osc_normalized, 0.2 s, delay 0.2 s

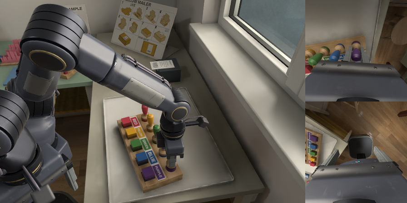R 373 56 251, 0 0 -100, 0 -100 0, 110. L 423 402 79, 0 0 -100, 71 -70 0, 24. Base. Camera 680 20 688, -50 59 -63, 77 64 -2

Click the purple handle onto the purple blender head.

[0.000, 0.000, 0.000, 0.000, 0.000, 0.000, -1.00, 0.002, -0.005, -0.042, 0.000, 0.000, 0.000, 0.76, 0.000, 0.000, 0.000]
